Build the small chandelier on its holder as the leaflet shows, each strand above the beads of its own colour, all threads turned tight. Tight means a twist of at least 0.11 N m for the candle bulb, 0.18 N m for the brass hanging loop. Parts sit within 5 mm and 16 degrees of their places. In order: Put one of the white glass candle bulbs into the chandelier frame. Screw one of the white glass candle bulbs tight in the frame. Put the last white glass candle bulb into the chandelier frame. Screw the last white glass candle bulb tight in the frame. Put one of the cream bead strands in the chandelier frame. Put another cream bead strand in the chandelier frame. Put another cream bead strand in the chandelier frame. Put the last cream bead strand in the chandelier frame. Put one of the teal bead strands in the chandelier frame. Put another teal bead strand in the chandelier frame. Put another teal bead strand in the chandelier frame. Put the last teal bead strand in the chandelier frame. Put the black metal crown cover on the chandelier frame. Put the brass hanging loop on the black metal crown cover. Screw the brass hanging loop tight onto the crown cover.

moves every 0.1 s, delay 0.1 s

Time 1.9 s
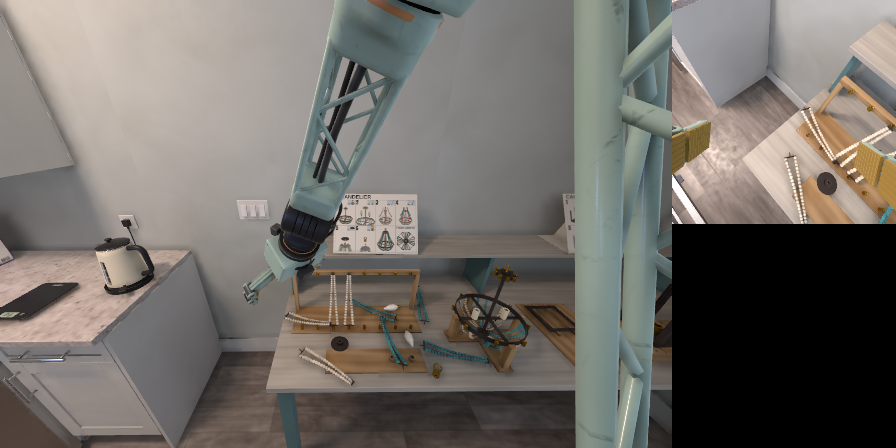C525 R458613383468584544576495565176e525453279

hold
R506500500
R515500499498500499500
R528499498497501499500
R538500497496501499500
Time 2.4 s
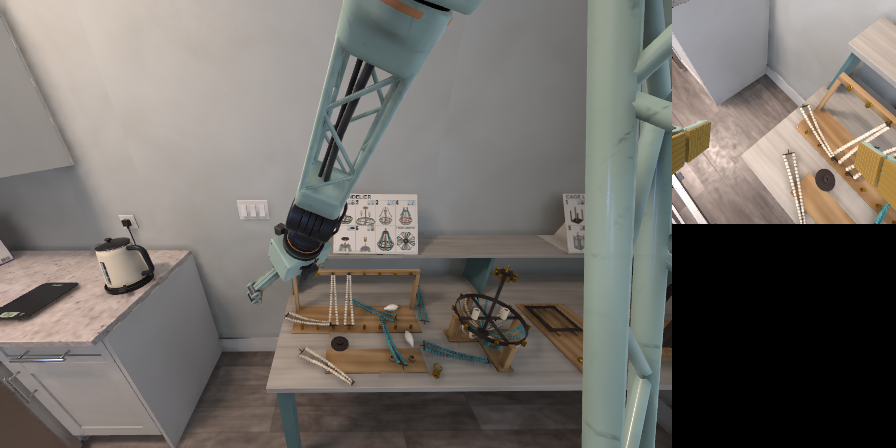C525 R462612383469585542576496565176e526452279

R548500496496502499500
R557501496495502499500
R563501495496503498500
R566502494496503498500
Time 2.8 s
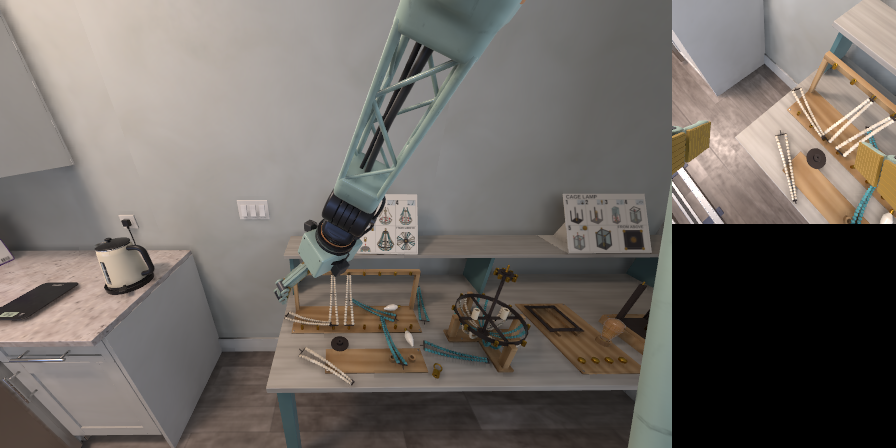C525 R482611381469587538577499563176e535451275

R566502493496503498500
R567502494497504498500
R565503494497504497500
R562503493498504497500
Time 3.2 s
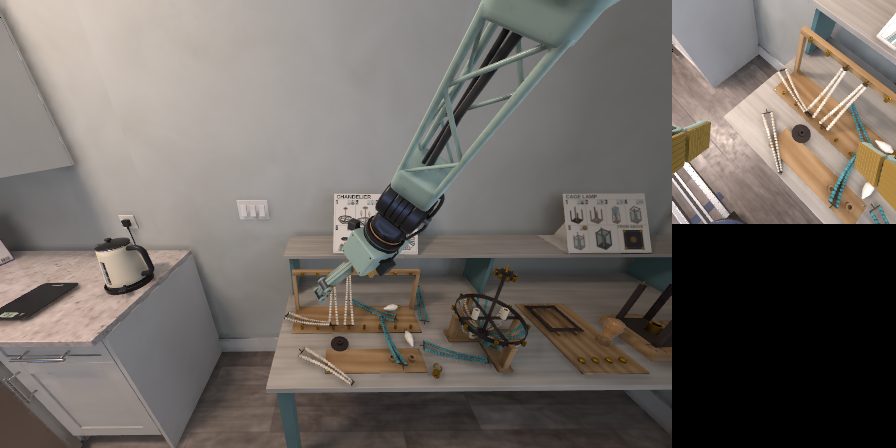C525 R509611379470588536579502561176e544449270

R560503494499505498500
R558504494500505498500
R557504494500505498500
R556504495500505499500
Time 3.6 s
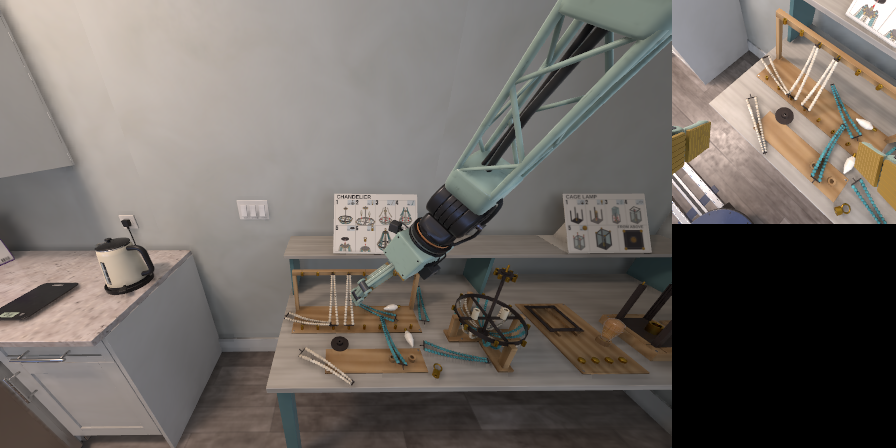C525 R532611377471588538582503557176e551448267

R555504495501505499500
R554505496502505499500
R554504496503505499500
R555504497503505499500
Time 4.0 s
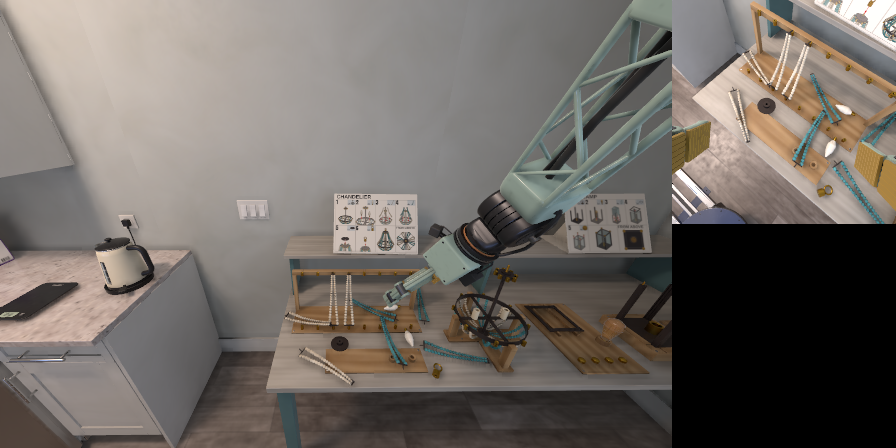C525 R555611375471586543585503552176e557448266

R555504498503506499500
R554504498504506499500
R554503497504506499500
R553503498504505500500
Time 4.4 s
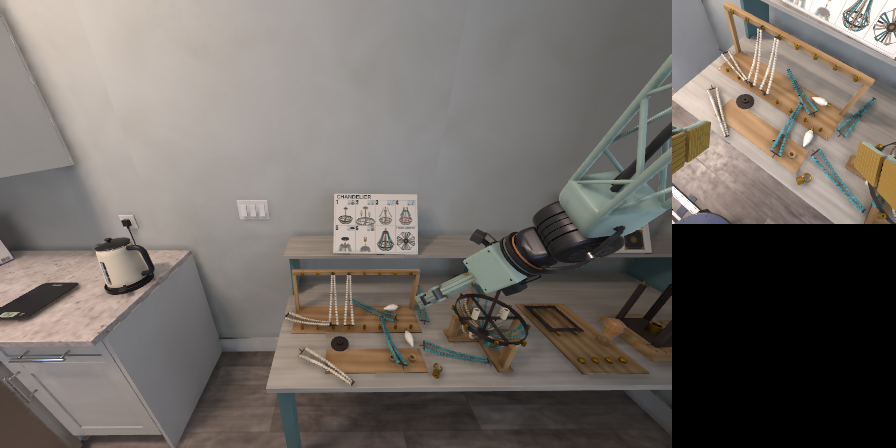C525 R577612374472582550588502547176e565449268

R547503499504505500500
R539503499504504499500
R523502499502503499500
hold
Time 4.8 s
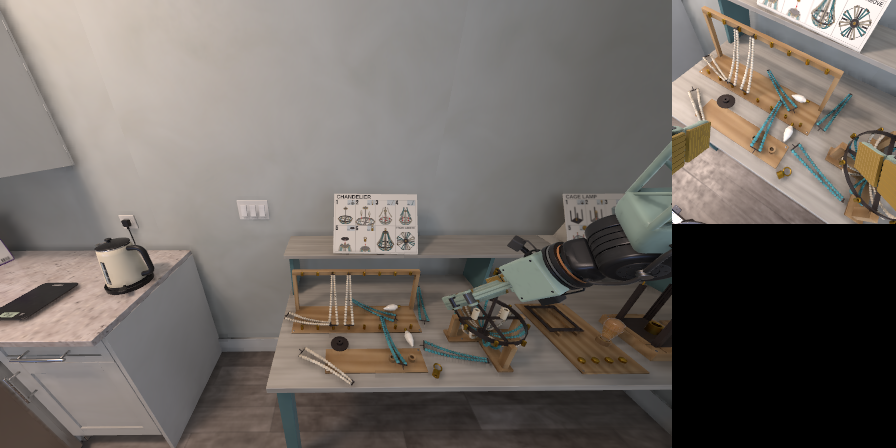C525 R595613373473578556590501543176e574451271

hold
hold
R499508503499502499500
R497518508499502500500
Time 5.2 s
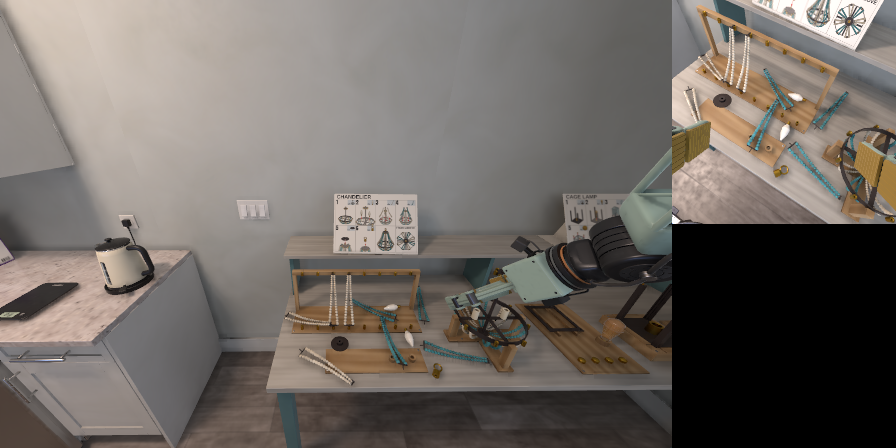C525 R596613373474579556591500541176e575451271

R495529514498503501500
R495536517498503502500
R494543520497504502500
R494550523497505503500
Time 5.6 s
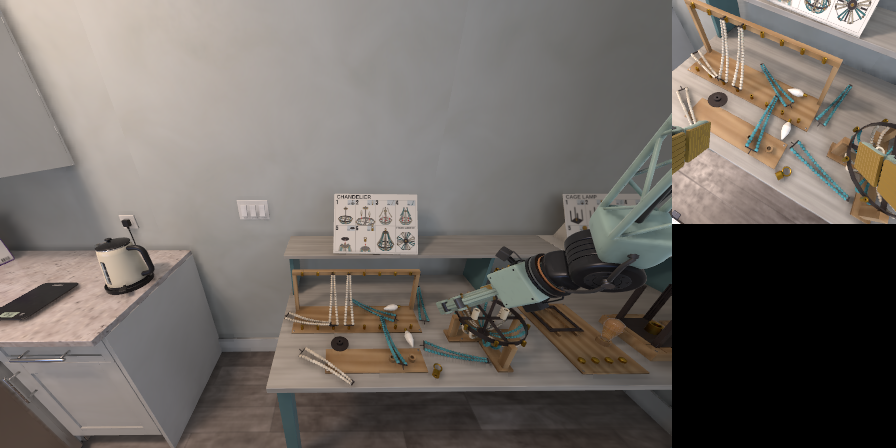C525 R594626379475580555592503538176e580455282

R492554525497505503500
R492556526497506502460
R492556525497506502460
R492556525497506501460
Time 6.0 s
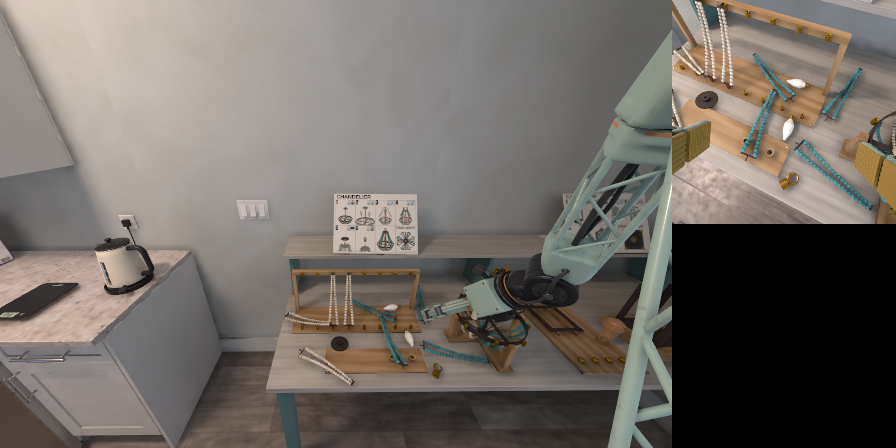C525 R590648389475582552595509531171e590466307

R493556526497506501460
R492556526497507501460
R493555526497507501460
R492555527498506501460
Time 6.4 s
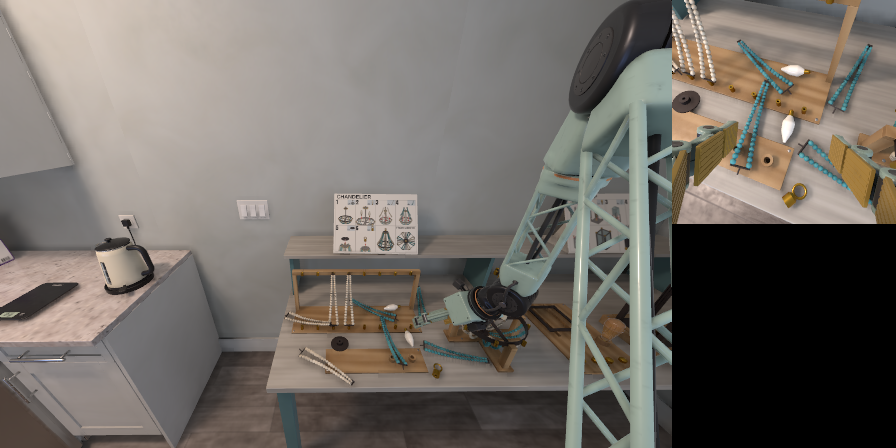C525 R587672399477584549597514522114e595483332

R492554526498506501460
R493552524499506500460
R493545520499505500466
R494538518500504500500
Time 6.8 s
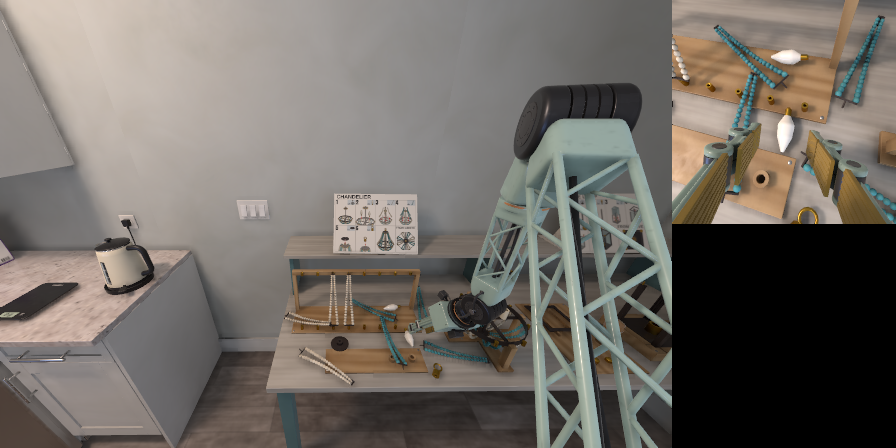C525 R584694409478585548598516515056e596502353

R495528515
R496520511
R498511506
hold
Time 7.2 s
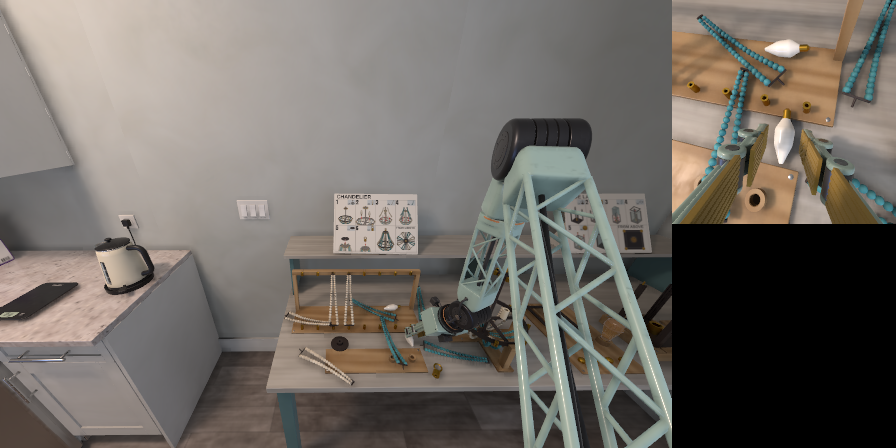C525 R582705415479585548598517512044e595514363

R500500501
hold
R500501501
R499505504
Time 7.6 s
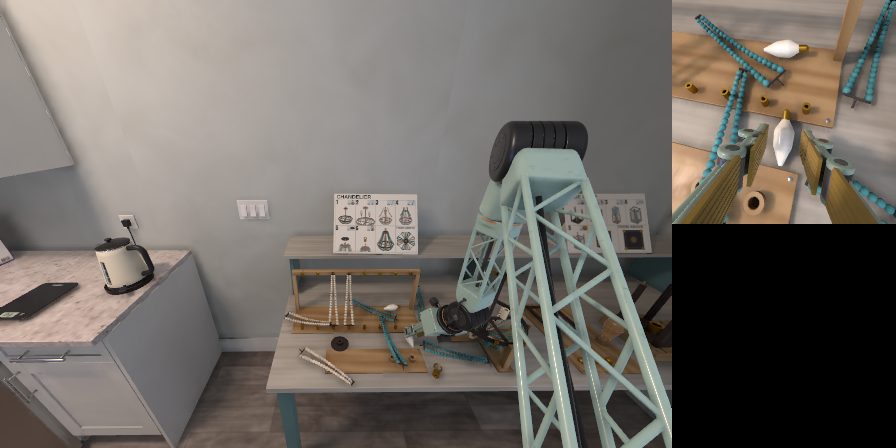C525 R582705415480585548598517512044e595515364

R498511507
R496516510
R496516510
R497513508
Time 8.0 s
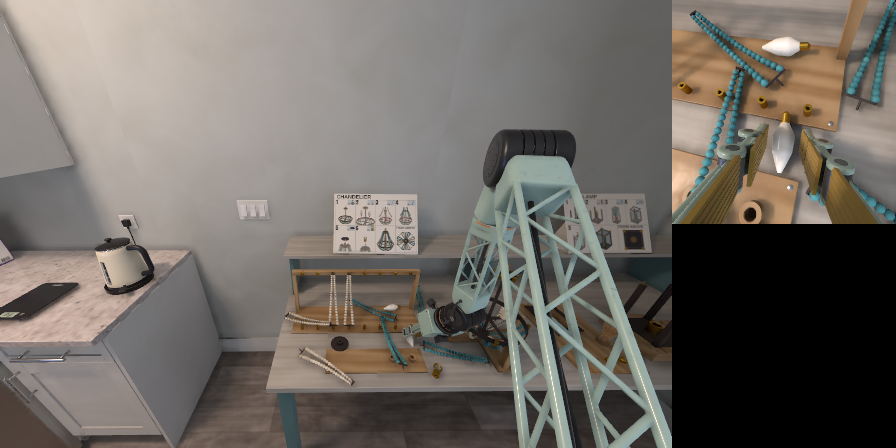C525 R580710418479585548598517512044e594519367

R498510506
R499505503
R499502501
hold
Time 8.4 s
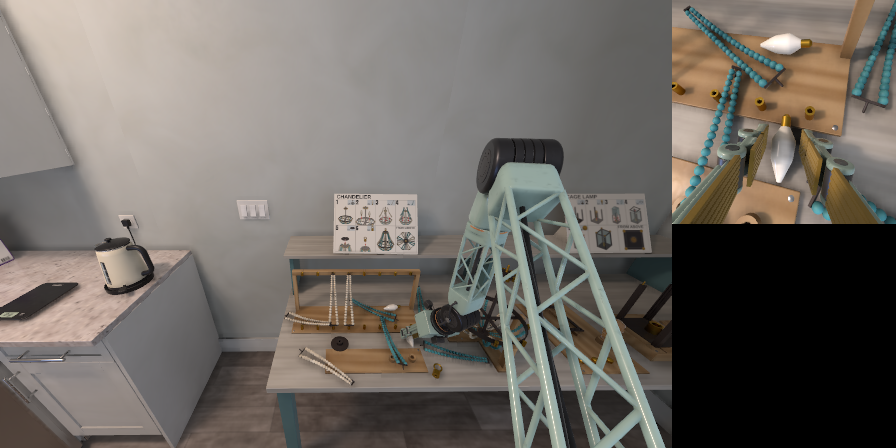C525 R580713420480585548598517512044e594523370

hold
hold
R500500500500500501483
hold
hold
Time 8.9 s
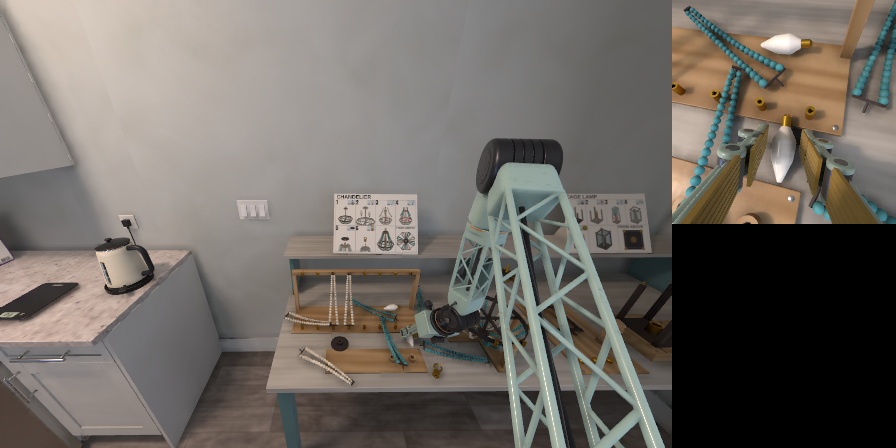C525 R580713420479585548598517512044e594524370

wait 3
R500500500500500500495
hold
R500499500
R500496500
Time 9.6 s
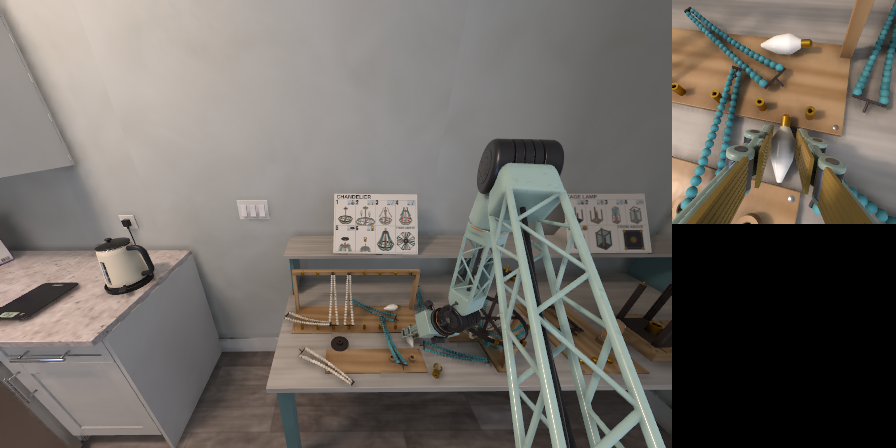C525 R580713420479585548598517512031e594524370

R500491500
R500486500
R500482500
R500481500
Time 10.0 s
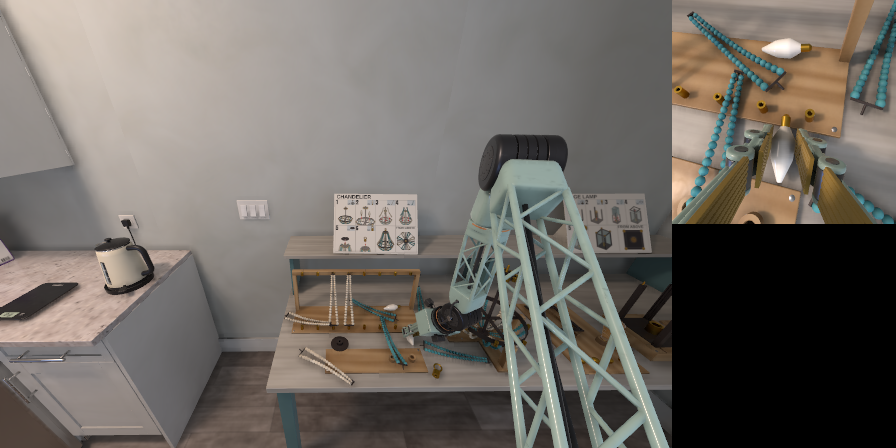C525 R580710420479585548598517512031e593521368

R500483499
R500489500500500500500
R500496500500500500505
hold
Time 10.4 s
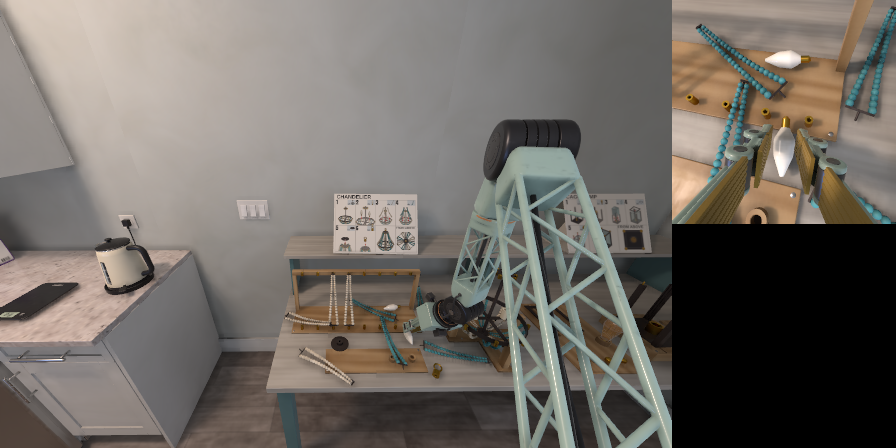C525 R580703420479585548598517512031e592514365

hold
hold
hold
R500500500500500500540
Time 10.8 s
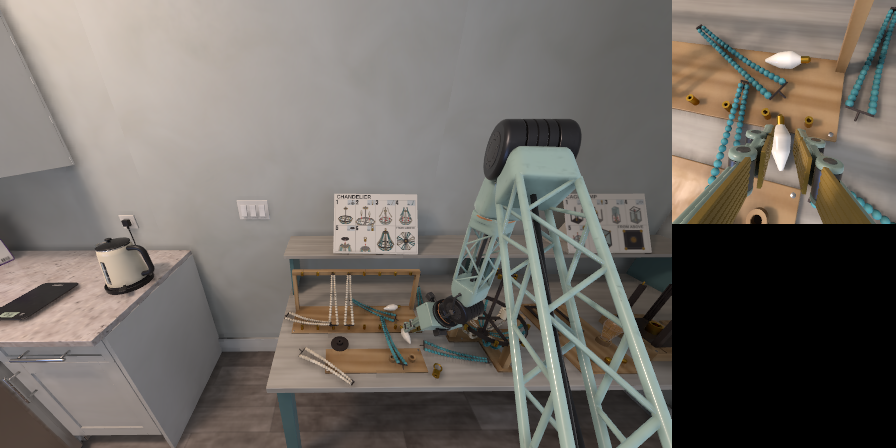C525 R580703420479585548598517512028e592514364

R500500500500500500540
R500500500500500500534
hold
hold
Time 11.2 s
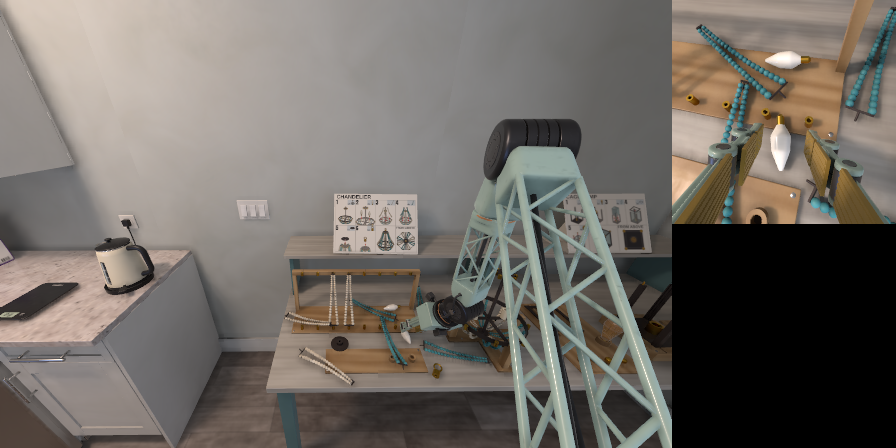C525 R580703420479585548598517512065e592514364

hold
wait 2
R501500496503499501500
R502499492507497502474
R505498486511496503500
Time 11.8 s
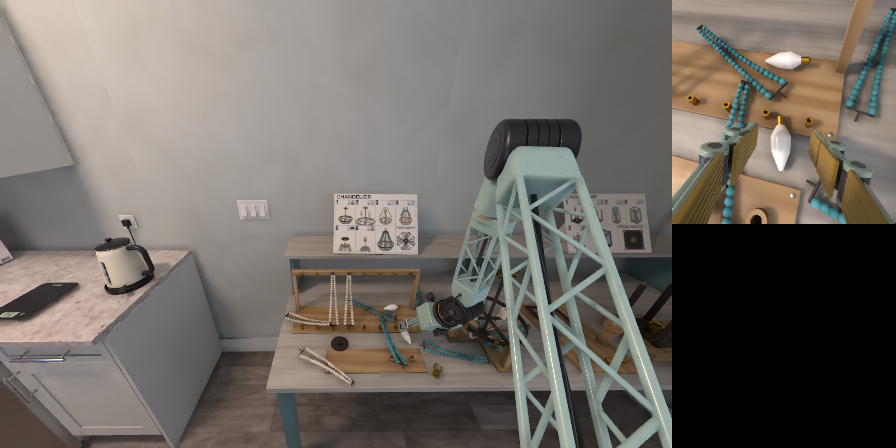C525 R580703420479584549598517513070e593515364

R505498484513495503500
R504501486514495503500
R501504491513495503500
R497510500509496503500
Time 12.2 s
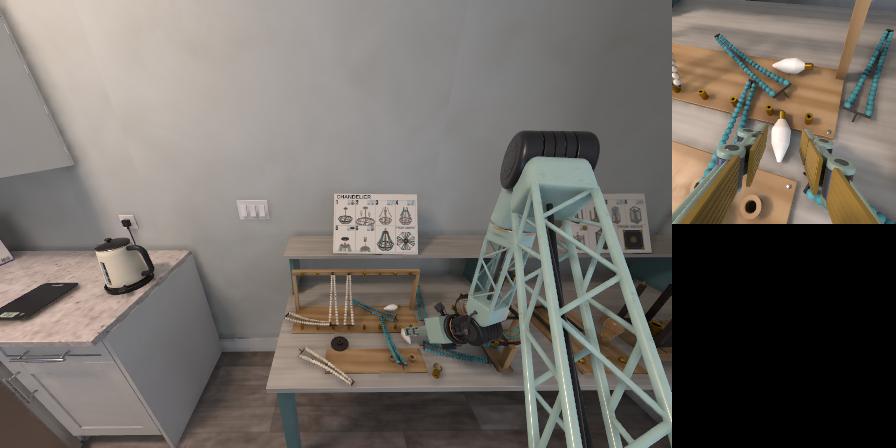C525 R581703414474575561596517521044e604521365

R495512507
R496510508
hold
hold
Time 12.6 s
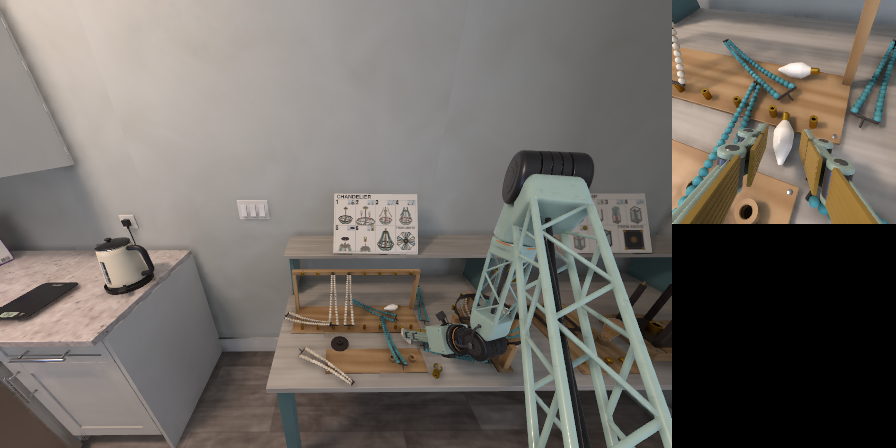C525 R580707415470570565595517526044e609530368

hold
R497504505
R495509509500501500500
R493514513
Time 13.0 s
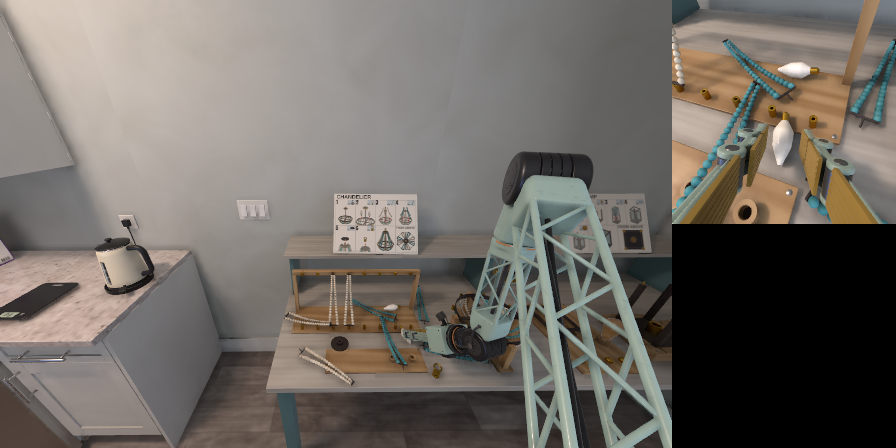C525 R580707416470569565595517526044e609531369

R494514512
R495512511
R496508508
R498503504
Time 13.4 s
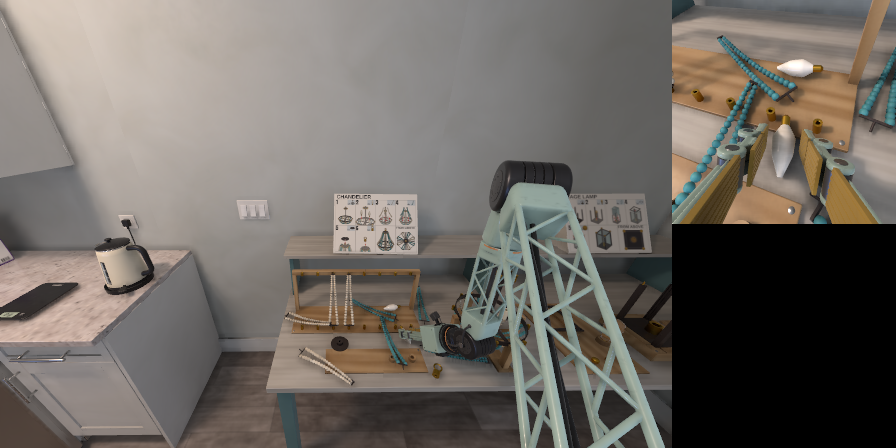C525 R577713421470569565595518525044e606536373

hold
hold
R500500500500500500483
hold
hold
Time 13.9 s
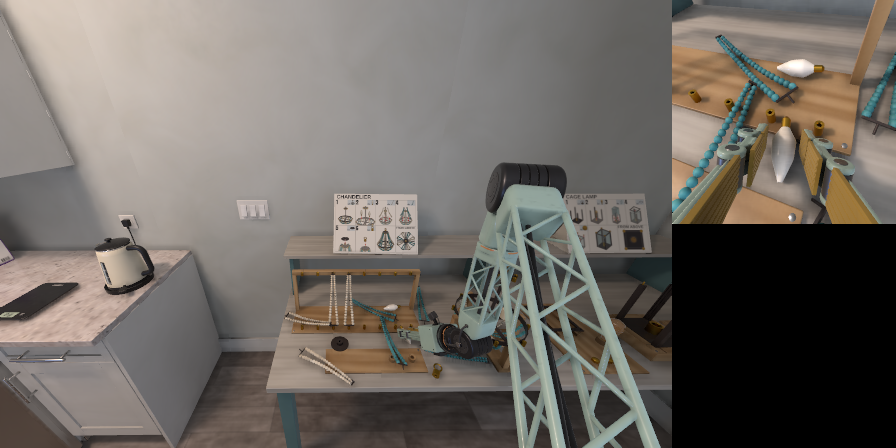C525 R577713422470569566595517525044e605537374

hold
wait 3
R500500500500500500494
hold
R501497498
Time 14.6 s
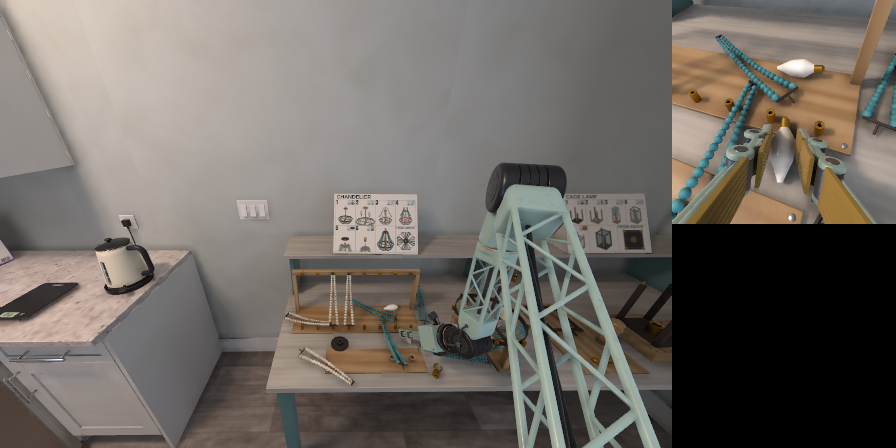C525 R577713422470569566595517525031e605537374

R502492497
R503486495
R503483494
R503483493
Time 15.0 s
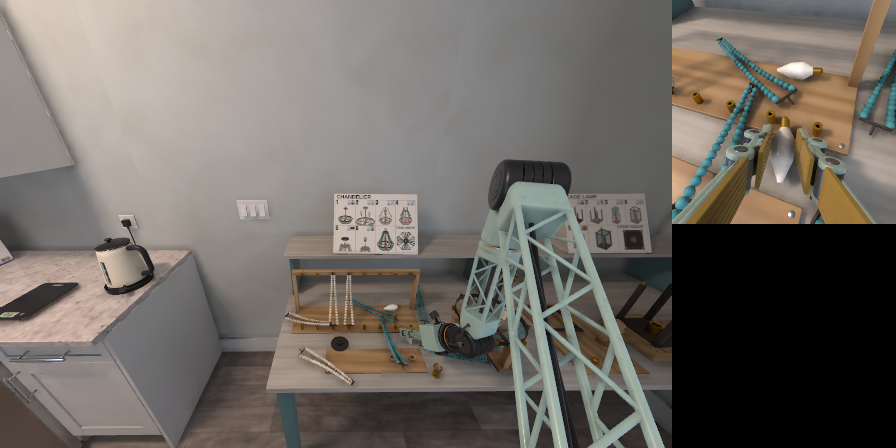C525 R578711421470569566595517525031e605534372

R502484493
R501490496
hold
hold
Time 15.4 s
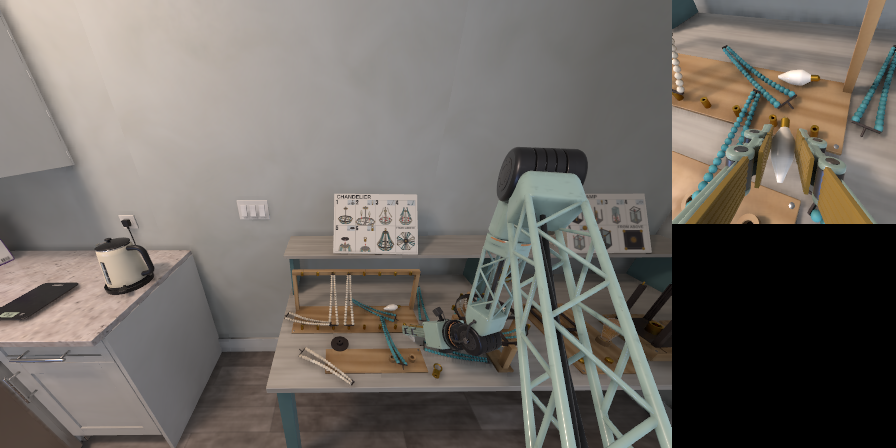C525 R579704419470569566595517525031e606527368

hold
hold
R501491497
R502483494499498500500
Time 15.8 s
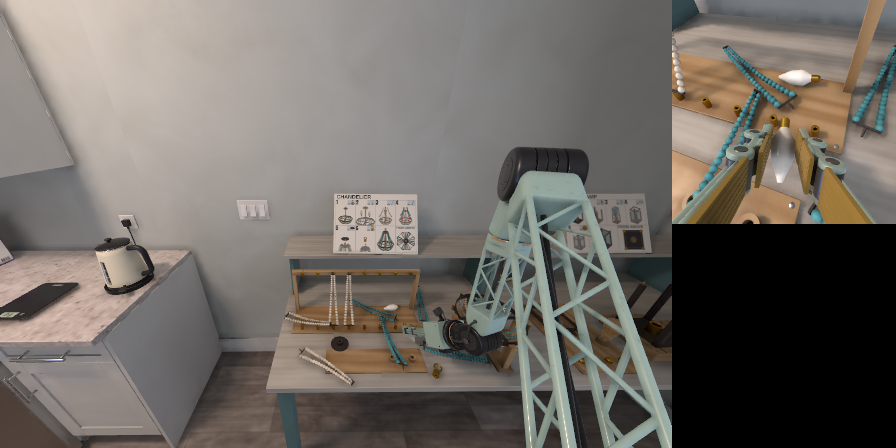C525 R578704419470569565595517525031e606528368

R502480494496493499500
R501485497493487497500
R505487498491483495500
R511487496491482492500
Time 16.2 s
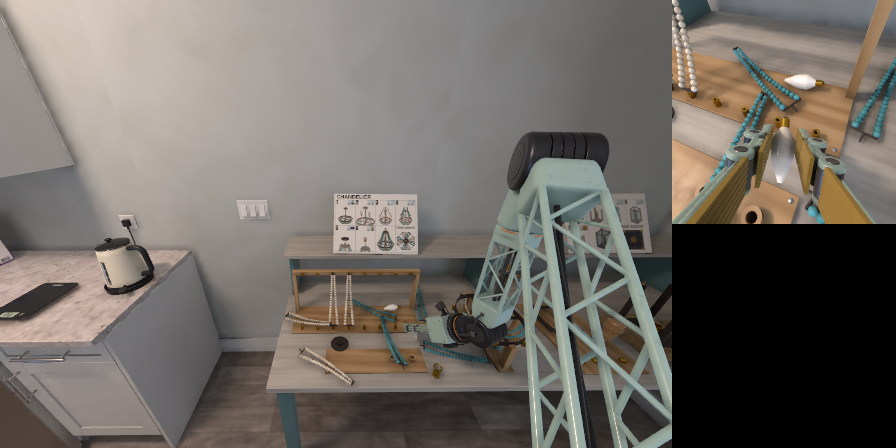C525 R579698417466572560593517533031e606519362

R517488496490483491500
R519488497491484490500
R519489497492486489500
R517490498493487489500
